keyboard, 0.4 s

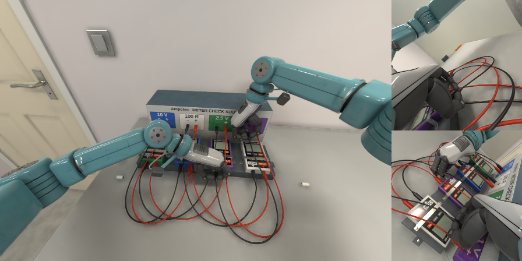R 183 340 392, 43 90 -9, -90 43 6, 0, tips 19 36 106, 19 55 107, 6 45 63. L 66 389 267, 34 94 -4, -93 34 12, 0, tips 18 -35 106, 19 -55 108, 7 -45 63. Base. Head 6 38. Camera 423, 0 61 79, 100 0 0

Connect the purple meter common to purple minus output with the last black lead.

R> d1 f1 w8 i1 q2
